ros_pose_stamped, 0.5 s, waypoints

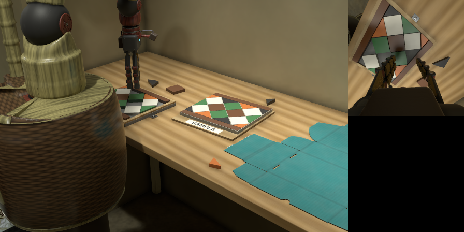R 402 292 81, 0 0 -100, 61 79 0, 65. Base. Camera -281 -1201 709, 44 79 -43, 86 -51 -5
pose: {position: {x: 0.4016, y: 0.2923, z: 0.0811}, orientation: {x: -0.321, y: -0.947, z: -0.001, w: 0.002}}
gripper: {position: 0.0647}
base: {forward: 0.0000, left: 0.0000, turn_left: 0.000}

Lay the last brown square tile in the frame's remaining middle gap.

pose: {position: {x: 0.5300, y: 0.2787, z: 0.0739}, orientation: {x: -0.564, y: -0.826, z: 0.001, w: -0.002}}
gripper: {position: 0.0651}
base: {forward: 0.0000, left: -0.0002, turn_left: 0.000}
